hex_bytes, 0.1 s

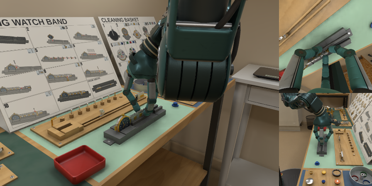R 22 254 570, 0 100 0, 98 0 -20, 21, tips 0 -19 153, 17 10 153, -16 9 153. Base. Camera 295, 1 35 94, 100 -3 0

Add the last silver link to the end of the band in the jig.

7F87F47FA800800800DB0800800800800800800800800800800800800
